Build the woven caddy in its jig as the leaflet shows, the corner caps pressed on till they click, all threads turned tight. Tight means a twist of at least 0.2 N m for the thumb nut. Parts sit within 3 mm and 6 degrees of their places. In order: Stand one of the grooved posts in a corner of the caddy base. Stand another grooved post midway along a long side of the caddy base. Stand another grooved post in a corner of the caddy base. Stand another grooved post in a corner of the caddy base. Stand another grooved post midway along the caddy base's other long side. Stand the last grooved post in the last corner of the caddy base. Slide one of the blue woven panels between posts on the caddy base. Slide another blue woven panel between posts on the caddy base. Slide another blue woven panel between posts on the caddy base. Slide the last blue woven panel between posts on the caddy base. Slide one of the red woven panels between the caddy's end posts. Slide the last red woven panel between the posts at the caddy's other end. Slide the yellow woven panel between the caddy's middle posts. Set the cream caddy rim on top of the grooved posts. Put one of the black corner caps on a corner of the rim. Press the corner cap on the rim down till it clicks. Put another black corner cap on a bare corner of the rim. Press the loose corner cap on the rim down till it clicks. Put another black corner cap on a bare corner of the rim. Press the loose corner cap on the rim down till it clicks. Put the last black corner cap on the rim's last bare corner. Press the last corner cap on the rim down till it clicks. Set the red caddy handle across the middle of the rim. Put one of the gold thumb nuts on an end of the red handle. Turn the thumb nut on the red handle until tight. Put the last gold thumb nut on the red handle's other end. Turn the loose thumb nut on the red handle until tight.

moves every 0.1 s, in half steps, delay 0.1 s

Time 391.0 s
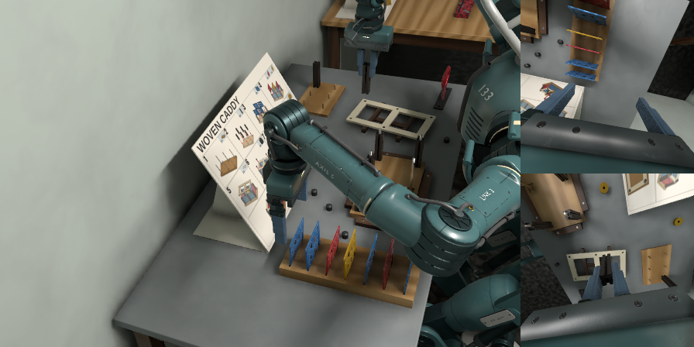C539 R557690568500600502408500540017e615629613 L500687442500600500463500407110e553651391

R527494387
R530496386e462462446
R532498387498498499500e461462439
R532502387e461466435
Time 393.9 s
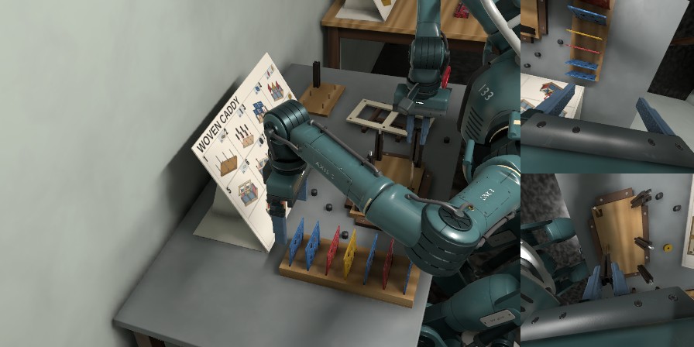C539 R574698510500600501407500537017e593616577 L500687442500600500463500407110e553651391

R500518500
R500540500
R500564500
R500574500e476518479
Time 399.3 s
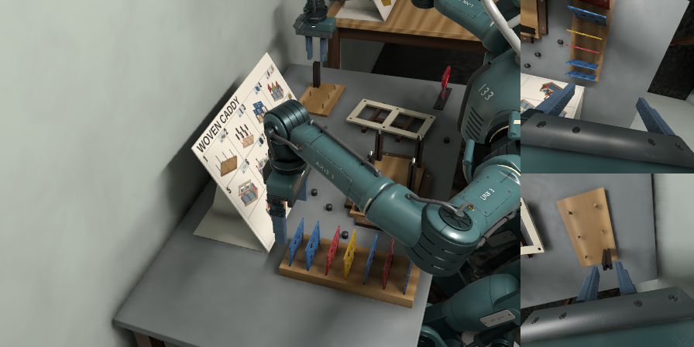C539 R529712639501600501409501542029e600652615 L500687442500600500463500407110e553650391

R500500500
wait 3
R500518500
R502536501499500502500
R502544501
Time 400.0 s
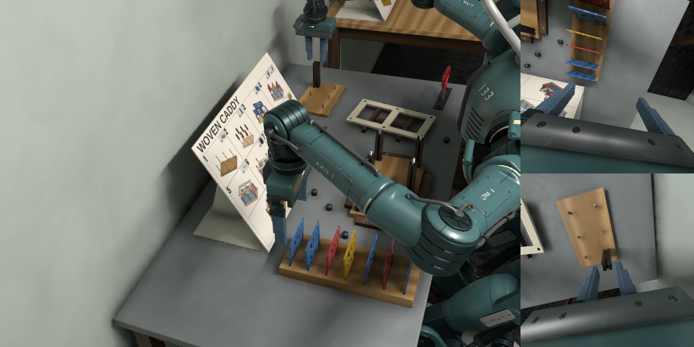C539 R529713639501600501409500542029e600653615 L500687442500600500463500407110e553650391

R502538501
R500528500
R500518500
R498508499
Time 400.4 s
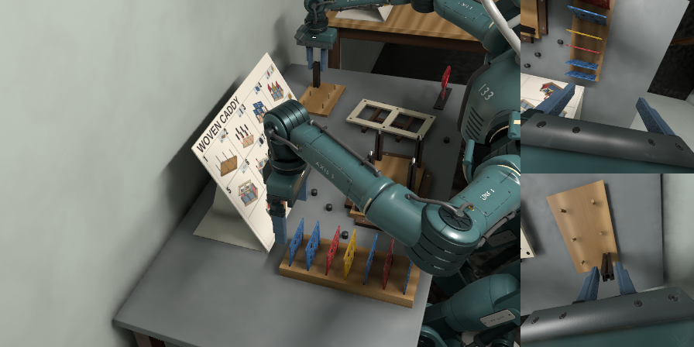C539 R529722639500600501409500542029e600656616 L500687442500600500463500407110e553650391

R500504500
hold
hold
R500500500500500500470
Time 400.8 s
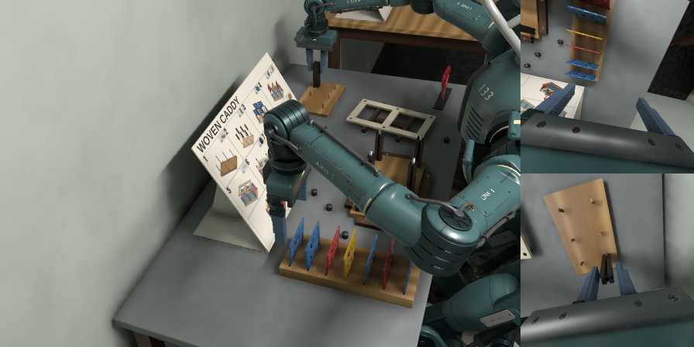C539 R529722639500600501409500542029e600657616 L500687442500600500463500407110e553650391

hold
hold
hold
hold
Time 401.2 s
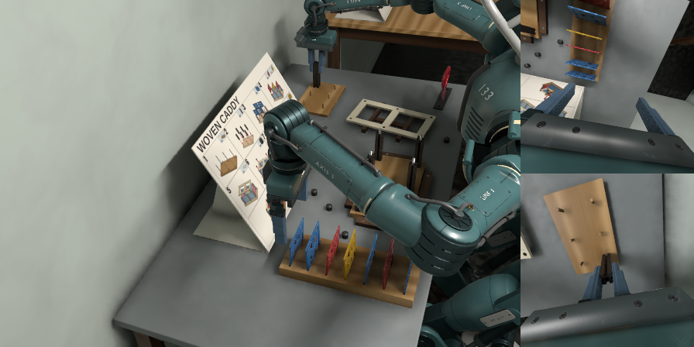C539 R529722639500600501409500542017e600657616 L500687442500600500463500407110e553650391

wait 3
R500478500
R501456498
R504436491
R510434478500498500500
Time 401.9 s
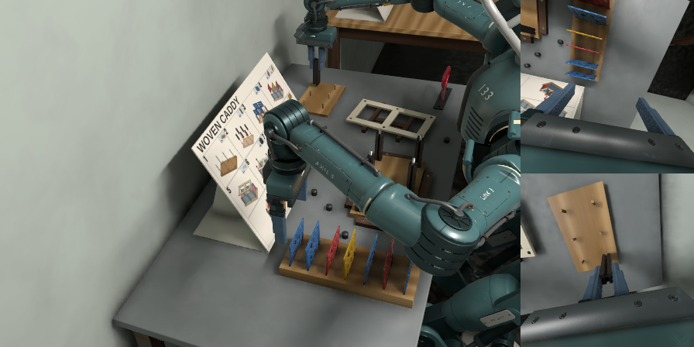C539 R529717639500600501409500542017e601653616 L500687442500600500463500407110e553650391

R519446447500494500500e534454508
R530462417500492500500
R539472399500492500500
R541472396498492499500
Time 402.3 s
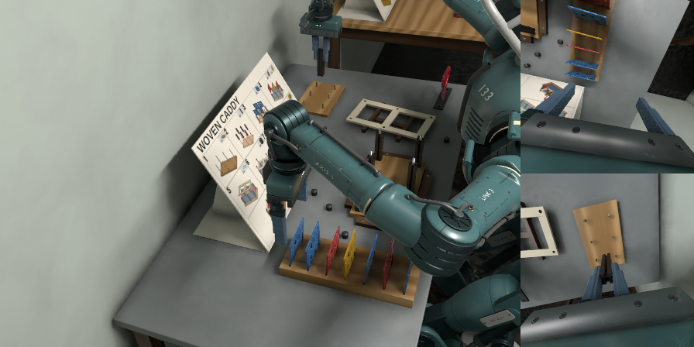C539 R534706627500600501408499538017e610644619 L500687442500600500463500407110e553651391

R540472393498492499500
R540472393498492499500
R541472391498492499500
R540472393499492497500e513468490
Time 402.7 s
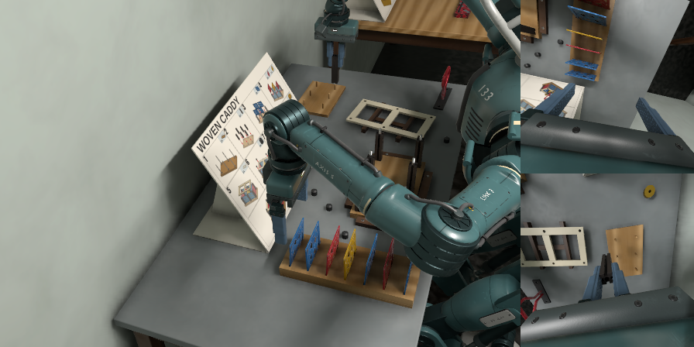C539 R542701605499600501405499533017e616639620 L500687442500600500463500407110e553651391

R540472393499492497500
R539472390500492500500
R541472391500492500500
R540472393498492499500
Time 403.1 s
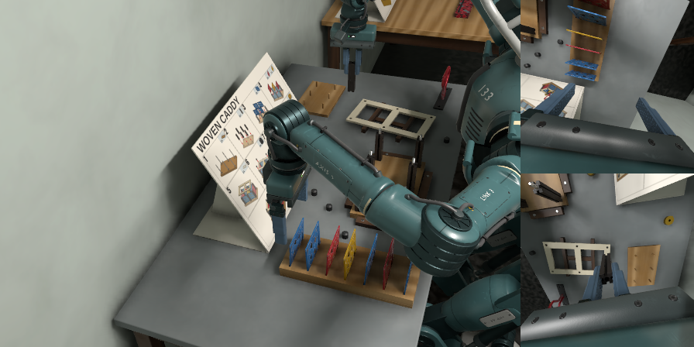C539 R550695583500600501404499527017e617632616 L500687442500600500463500407110e553651391

R540470393498492499500e489464471
R538472397498492499500e484462467
R534474406500492500500e482464466
R530478417498494499500e483470469
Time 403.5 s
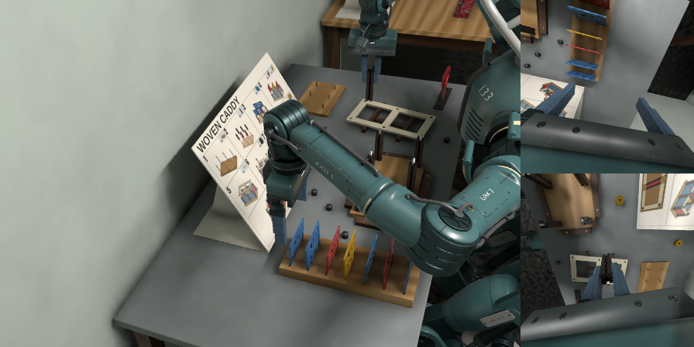C539 R559689561500600501402499522017e614625610 L500686442500600500463500407110e553650391

R523484436498496499500
R518488453498496499500
R512492468
R507496479500498500500
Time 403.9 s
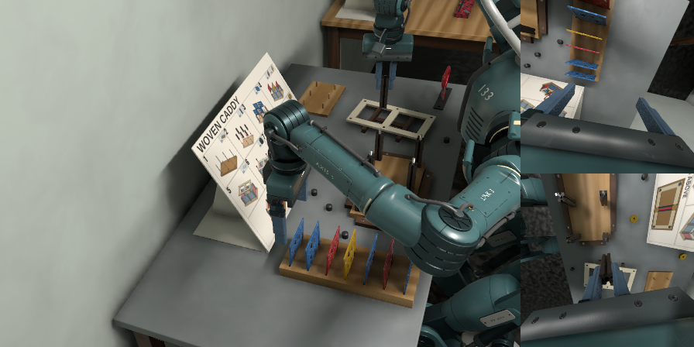C539 R563686549500600500402500518017e611621605 L500687442500600500463500407110e553651391

R504498491
R502498496
hold
hold
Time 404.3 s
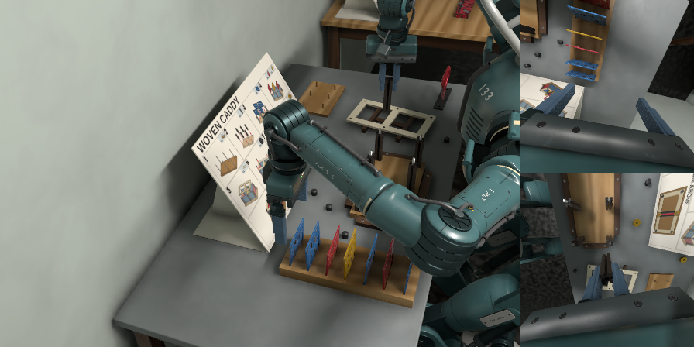C539 R564685547500600500402500518017e611621604 L500687442500600500463500407110e553651391

hold
B500501500
B499504498
B497509496
B495514494
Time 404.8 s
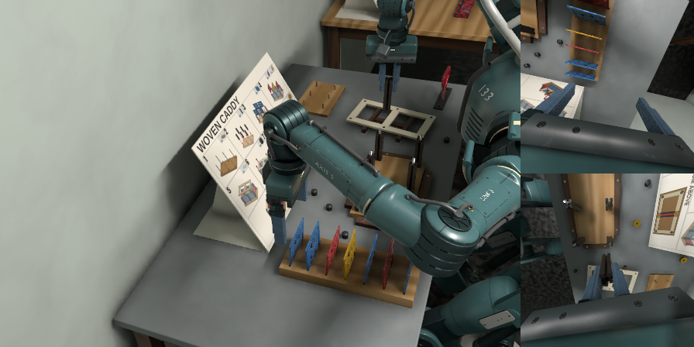C539 R564685545500600500402500518017e611621603 L500687441500600500462500407110e552651389

B494518493
B493521491
B492525489
B490529488
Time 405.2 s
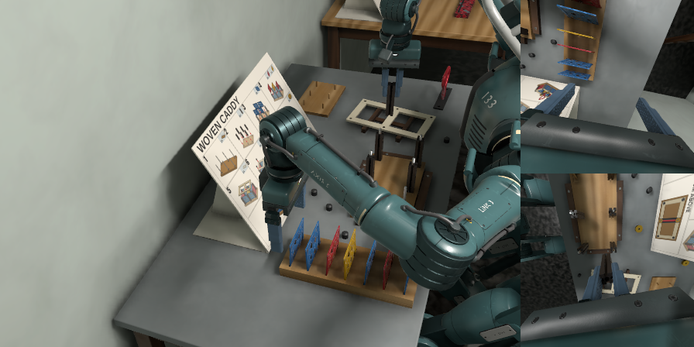C539 R565685539500600500402500521017e613621597 L498687437500600500460500408110e550651385

B489532486
B488535485
B488537484
B488538484
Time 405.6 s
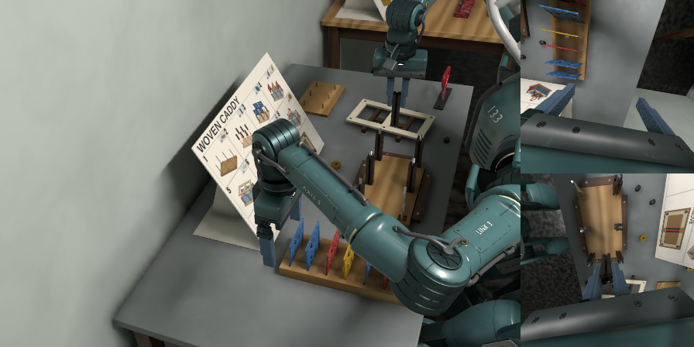C539 R566685528500600500403500524017e616621584 L495687428500600500457500410110e545651375

B487539484
B487540483
B487540483
B487539483
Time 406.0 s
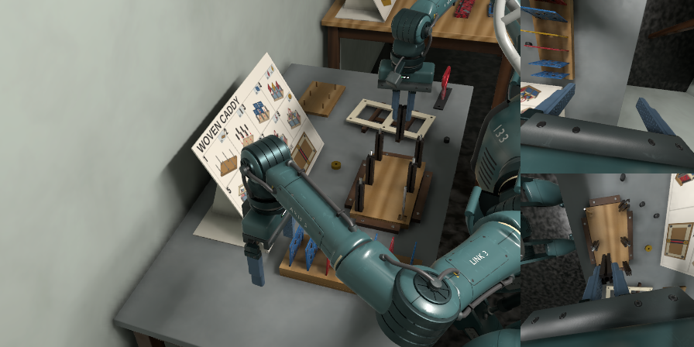C539 R566685512500600501405500530017e620621564 L490687416500600500452500412110e536651359

B487538484
B488536484
B489534485
B490531487
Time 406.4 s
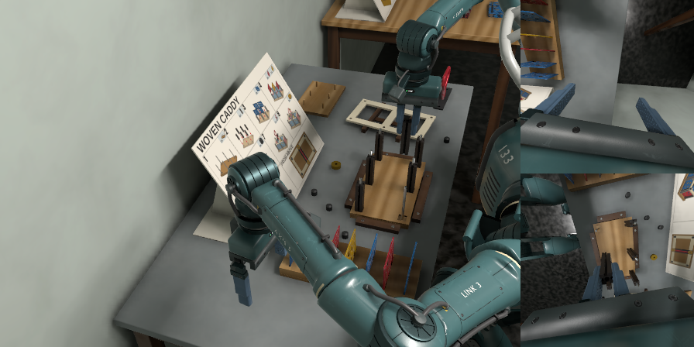C539 R566685499500600501406500534017e622621549 L486687407500600500448500415110e529651347

B490529488
B491525490
B493521491
B495517493
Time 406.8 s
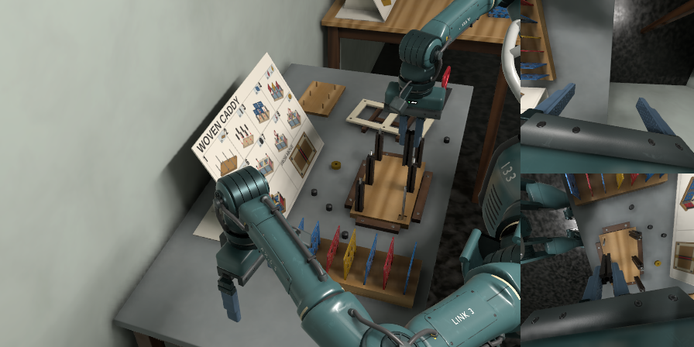C539 R565685490500600501407500537017e623621538 L482687400500600500445500416110e523651339

B496513494
B497508496
hold
hold
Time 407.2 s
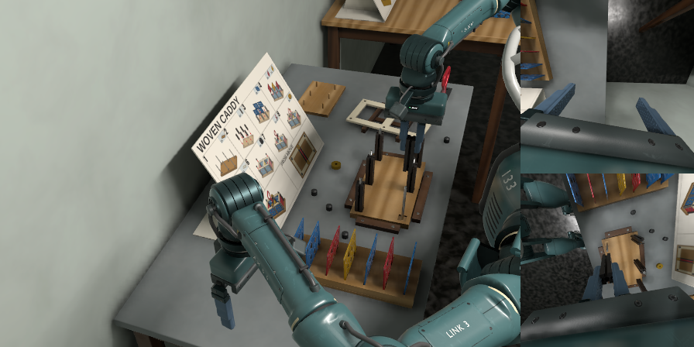C539 R565685487500600501408500538017e623621534 L481687398500600500444500417110e521651337

hold
hold
hold
R500518500
R500536500
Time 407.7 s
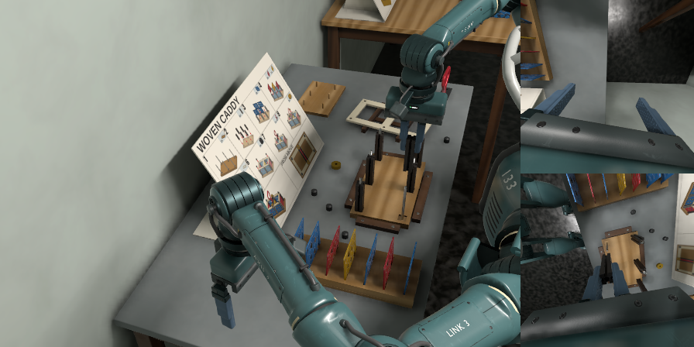C539 R565685487500600500408500538017e623621534 L481687398500600500444500417110e521651337

R500544500
R498536499500498500500
R498528499
R500518500
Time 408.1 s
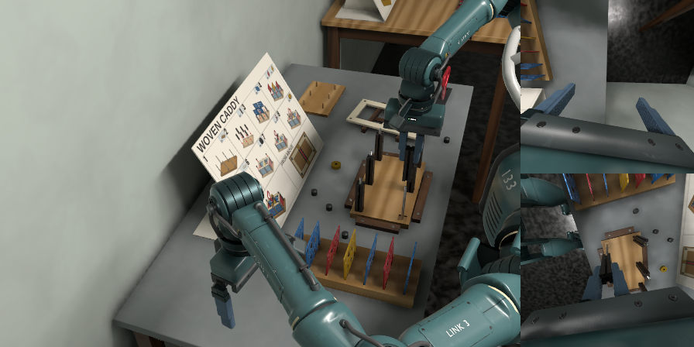C539 R565693487500600500407500537017e620624535 L481687398500600500444500417110e521651337

R500510500
hold
hold
hold
